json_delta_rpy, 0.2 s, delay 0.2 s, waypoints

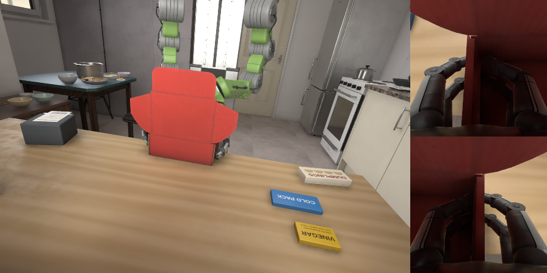R 517 -98 778, 68 -7 -73, 5 -99 14, 3, tips 19 -12 145, 18 7 144, -18 3 144, -18 -16 142. L 513 112 777, 68 9 -73, 2 -99 -11, 17, tips 19 16 145, 18 -17 145, -18 -15 145, -18 17 142. Base. Camera 1121 181 1103, -91 -15 -40, -20 98 9

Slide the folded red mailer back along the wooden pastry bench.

{"right": {"position": {"x": -0.1, "y": -0.6, "z": -9.9}, "rotation": {"roll": -0.9, "pitch": -1.8, "yaw": -0.9}, "grip": 0.00, "thumb": {"thumb_x": -0.2, "thumb_y": 26.2, "thumb_z": -15.3}, "index": {"index_x": 0.0, "index_y": -34.2, "index_z": -24.6}, "middle": {"middle_x": 0.0, "middle_y": -33.0, "middle_z": -25.3}, "ring": {"ring_x": 0.0, "ring_y": 26.3, "ring_z": -13.5}}, "left": {"position": {"x": 1.2, "y": -0.1, "z": 0.1}, "rotation": {"roll": -0.3, "pitch": -0.7, "yaw": -0.2}, "grip": 0.00, "thumb": {"thumb_x": 0.0, "thumb_y": -4.1, "thumb_z": 0.3}, "index": {"index_x": 0.0, "index_y": 5.3, "index_z": -0.5}, "middle": {"middle_x": 0.0, "middle_y": 5.2, "middle_z": -0.8}, "ring": {"ring_x": 0.0, "ring_y": 11.3, "ring_z": 4.5}}, "base": {"forward": 0.0, "left": 0.3, "turn_left": 0.1}}
